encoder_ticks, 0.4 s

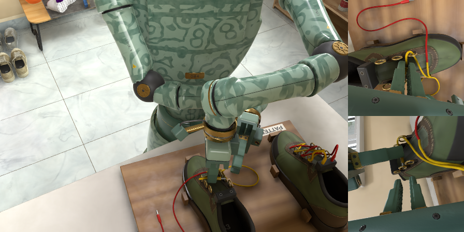R joints 41 -14 -70 78 -21 -114 23, 525 72 133, 95 -30 -9, -11 -3 -99, 14. L joints 89 12 -81 82 -144 107 120, 553 11 140, 23 -5 -97, -97 8 -23, 6. Torso joints 321. Base. Camera 1004 -91 862, -66 2 -75, 3 100 1
2511,1885,1252,2940,1811,749,2304,14,3064,2186,1121,2985,407,3264,3415,6,321,0,0,2048

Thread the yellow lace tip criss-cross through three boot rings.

2512,1884,1253,2942,1812,748,2302,14,3090,2172,1086,2972,404,3263,3556,0,320,0,0,2048
